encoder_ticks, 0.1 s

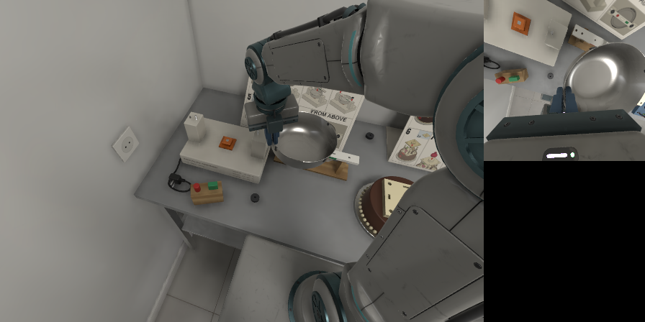R joints -25 5 16 117 -10 60 18, 371 222 267, 6 -12 -99, 46 -88 13, 4. Torso joints 580. Base. Camera -10 173 719, 53 18 -83, 33 -95 0
1766,2110,2229,3382,1932,2727,2257,4,580,0,0,2048

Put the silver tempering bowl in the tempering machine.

1728,2166,2260,3310,1905,2743,2233,0,580,0,0,2048
